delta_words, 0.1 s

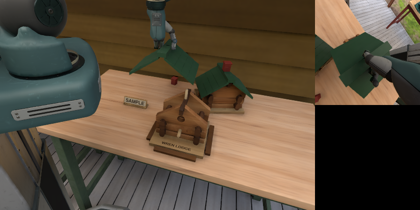R 15 239 748, 5 80 60, -6 60 -79, 0, tips 66 89 72, 23 50 73, 6 34 82. Base. Camera 1375, 1 57 82, 100 -2 0

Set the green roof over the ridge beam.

R right 29 down 8 near 31 tipnear 1 cw 1t483504498i500500501m500500500
